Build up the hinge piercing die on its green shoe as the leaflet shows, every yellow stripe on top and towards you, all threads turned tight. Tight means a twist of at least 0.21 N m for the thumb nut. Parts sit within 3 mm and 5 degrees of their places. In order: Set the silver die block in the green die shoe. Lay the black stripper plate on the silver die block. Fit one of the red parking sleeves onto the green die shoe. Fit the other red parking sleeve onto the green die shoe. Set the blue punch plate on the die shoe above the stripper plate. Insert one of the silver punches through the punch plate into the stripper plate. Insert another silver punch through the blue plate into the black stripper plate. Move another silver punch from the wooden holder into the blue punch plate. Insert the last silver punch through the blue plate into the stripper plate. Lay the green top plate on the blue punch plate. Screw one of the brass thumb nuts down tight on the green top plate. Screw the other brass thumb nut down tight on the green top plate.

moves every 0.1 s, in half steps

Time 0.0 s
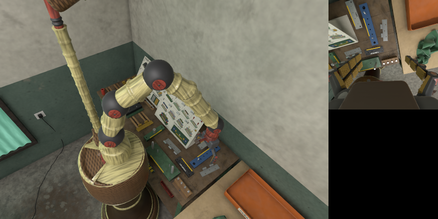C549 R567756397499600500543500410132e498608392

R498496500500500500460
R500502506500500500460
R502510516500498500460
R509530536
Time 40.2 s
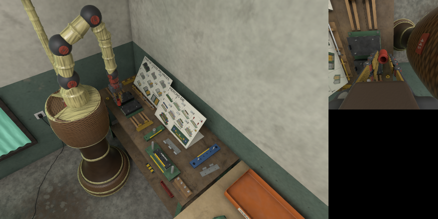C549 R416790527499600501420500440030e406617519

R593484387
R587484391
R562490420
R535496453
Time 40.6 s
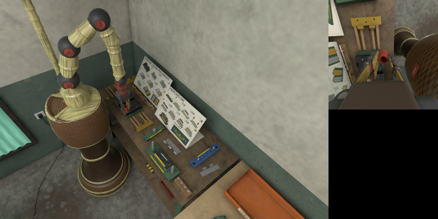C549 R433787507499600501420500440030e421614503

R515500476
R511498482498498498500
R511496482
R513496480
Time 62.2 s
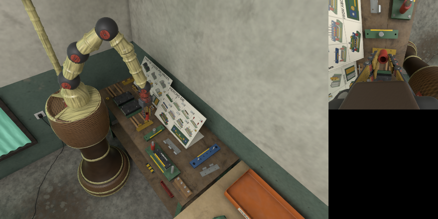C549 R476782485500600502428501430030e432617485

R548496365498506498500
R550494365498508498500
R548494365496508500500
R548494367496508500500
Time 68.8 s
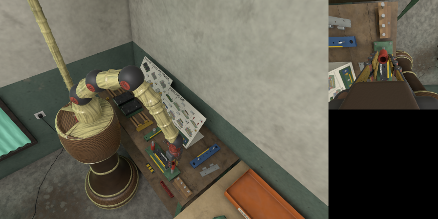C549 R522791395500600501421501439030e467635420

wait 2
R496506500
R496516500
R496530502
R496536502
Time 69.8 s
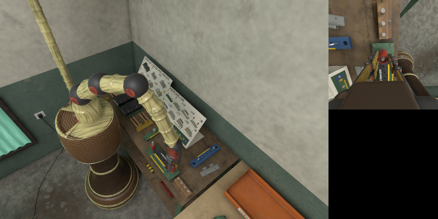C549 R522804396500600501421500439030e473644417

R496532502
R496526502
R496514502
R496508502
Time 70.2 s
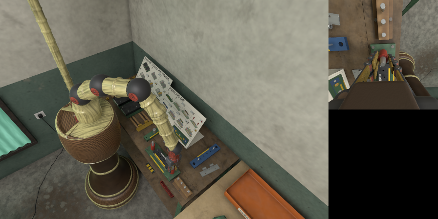C549 R522810396500600501421500439030e475649416

hold
hold
hold
R496496502500500500510
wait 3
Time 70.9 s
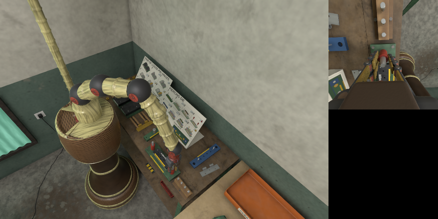C549 R522811396500600501421500439030e475650416

hold
R498496500
hold
hold
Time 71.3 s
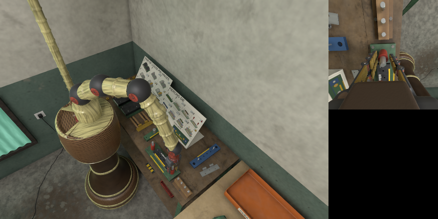C549 R522811396500600501421500439040e475650416

hold
hold
R496482502
R498466502500502500525
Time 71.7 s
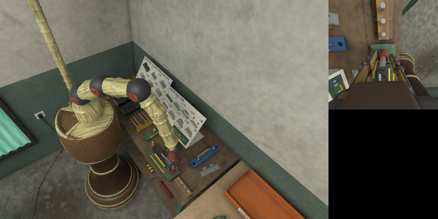C549 R522810396500600501421500439040e475649416

R500438502500510500500
R504418506500518500500
R522408515500530500500
R543420529500540500500
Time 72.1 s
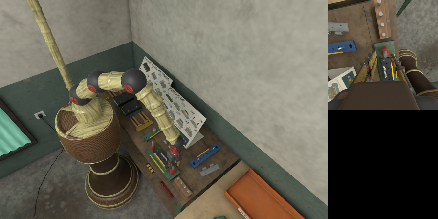C549 R524797397500600501414501448043e470639420

R573450546500554502500
R596480557500566502500
R606510563502576500500
R604524561500582498500
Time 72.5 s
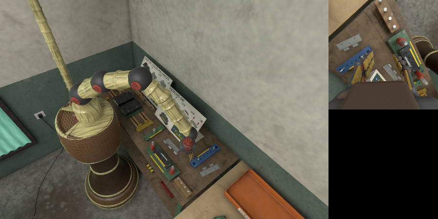C549 R545793408499600500400499496065e476643428

R600530559500584498500
R598530561500584498500
R602532563502582498500
R604534565500578498500
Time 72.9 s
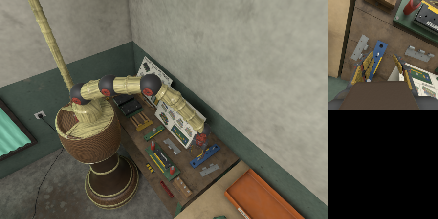C549 R565800420498600500414498551065e487658435

R600536561500566498500
R590534555500552498500
R569532542500538496500
R551526533500528496500
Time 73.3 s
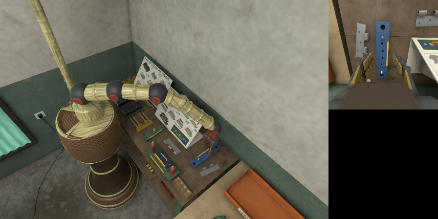C549 R582806429498600500434499575065e494679441

R527522519500516496500
R512516510
R500512502
R498510500
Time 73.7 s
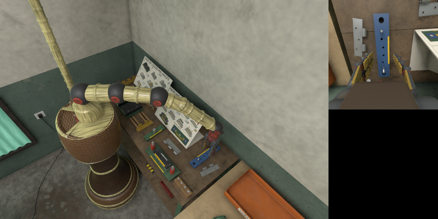C549 R586811432499600500440499580065e496687443

hold
hold
R496494500
hold
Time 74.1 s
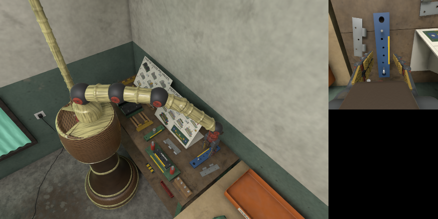C549 R586812431499600500440500580065e496688443

hold
hold
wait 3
R494504500
R494514500502500498500
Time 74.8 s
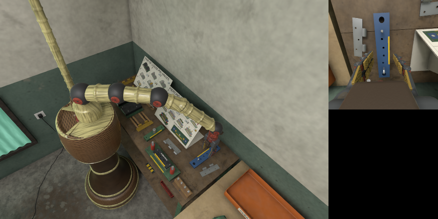C549 R586812431499600500440500580065e496688443

R494534500
R496544500
R496550502
R496544502
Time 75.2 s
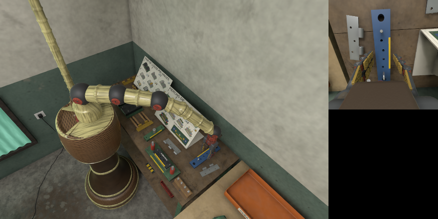C549 R586821431499600501440499580065e496695442

R496530502
R496516500
R496504500
hold
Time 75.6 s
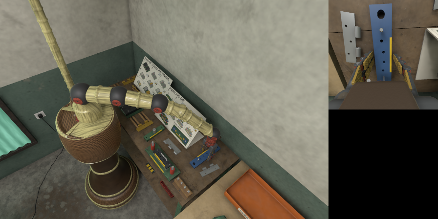C549 R586826431500600501440499580065e497700442

hold
R496494502500500500460
R496494502500500500460
R496494500500500500460
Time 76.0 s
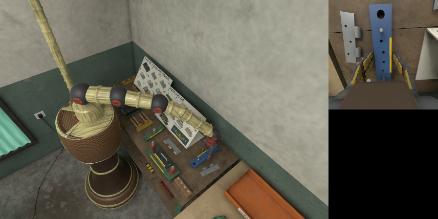C549 R586826431500600501440499580065e497700442

R496496500
hold
R494496502500500500460
R494494502500500500460
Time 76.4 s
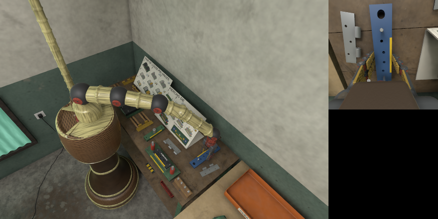C549 R586826431500600501440499580054e497701442

R494494502500500500490
R494494502500500500490
R494496502500500500490
hold
hold
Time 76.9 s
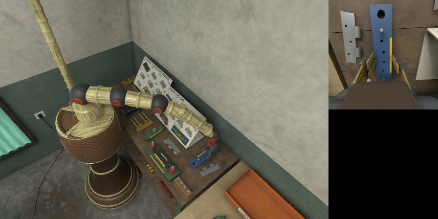C549 R586826431500600501440499580053e497700442

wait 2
R494482502
R494464500
R490428500
R488386496
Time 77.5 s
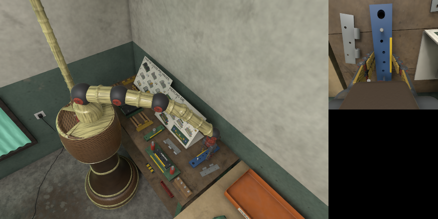C549 R584824431498600501440498580053e496695442

R472352493
R448336489
R420352484
R399376481
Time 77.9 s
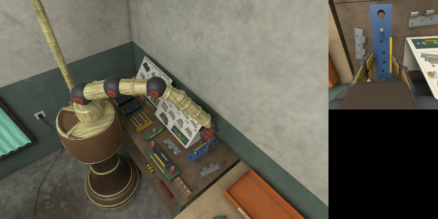C549 R575798430501600501440500580053e490664441

R379412477500492502500
R371430478500480502500
R371438478498456502500
R375442478498434502500
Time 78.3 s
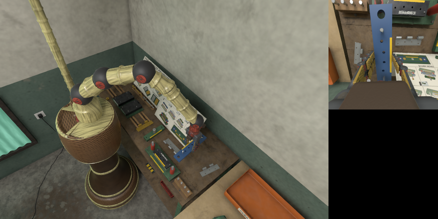C549 R550786426501600501428500570053e476640439

R387446479498420502500
R399452483500418502500
R409456483500418502500
R414462484498416502500
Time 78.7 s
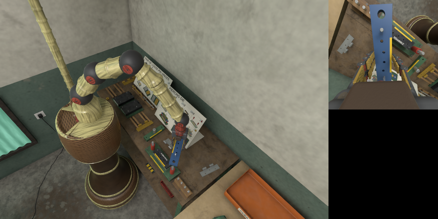C549 R529779422500600501402500519053e465627437

R409470483498416502500
R405484483500420500500
R410510485500428500500
R426536486500438502500
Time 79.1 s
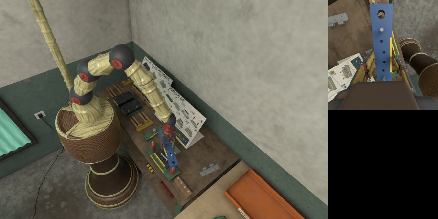C549 R511779419500600501407501462053e456620435

R452552493498452502500
R478552497500466502500
R494534500500482500500
R496516502
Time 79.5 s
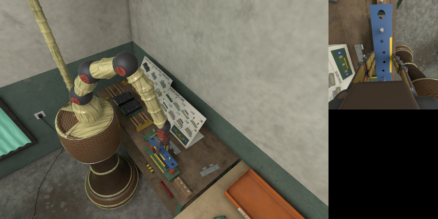C549 R505791418498600501421499439053e461627432

R494502502498500498500
R492496502
Re526504493
R498488500e524502493
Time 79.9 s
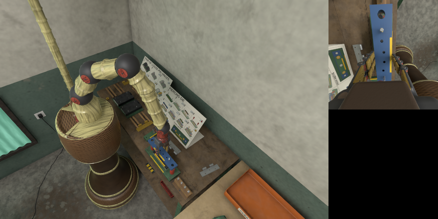C549 R504794418499600500421499439053e462629432

Re524500493
Re522500493
Re522500493
hold
hold
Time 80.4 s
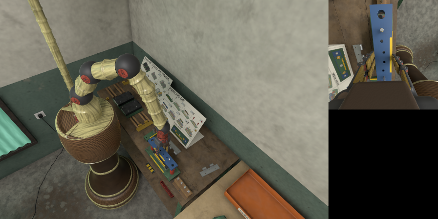C549 R504794418499600500421499439053e463629432

R498488500
R502490502
R502494502
R500496502
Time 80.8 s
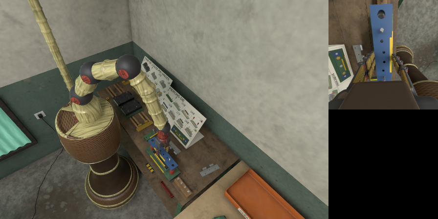C549 R505795418499600500421499439053e463630432

R498496502
R496496500
R498496500
R496498500
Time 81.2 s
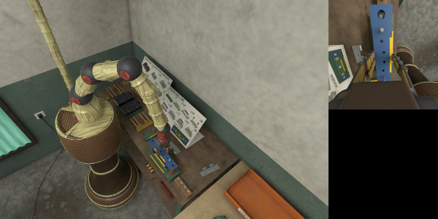C549 R505797418499600500421499439053e464631431

R498498502
R498500500
R498498500
R498496500
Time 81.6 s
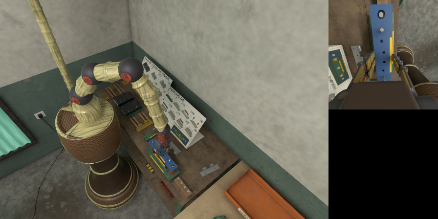C549 R505800418499600501421499439053e466633431

R498496500
R496498500
R498498500
R498498500
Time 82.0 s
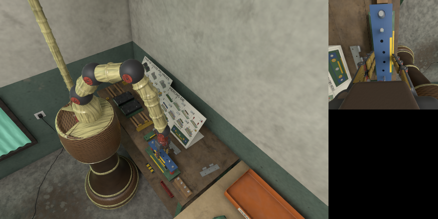C549 R505802418499600501421499439053e467635430

R498496500500500500500
R498496500
R498496500
R498498500
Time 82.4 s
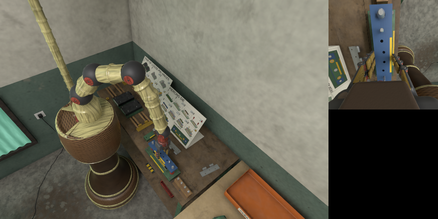C549 R505804418498600501421499439053e468637430

R498498500
R498496500
R498498500
hold
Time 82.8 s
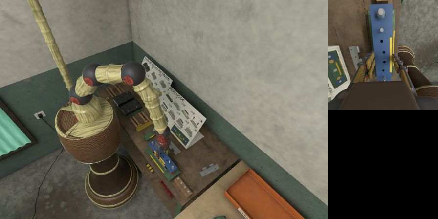C549 R505804418498600501421499439053e469637430

hold
R498486500
hold
hold
hold
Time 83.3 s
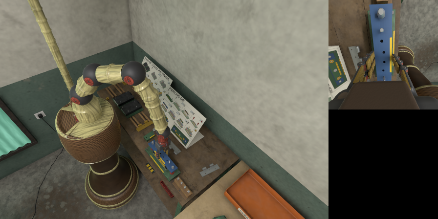C549 R505804418498600501421499439053e468637430

R496484502
hold
hold
hold
R496496500500500500510
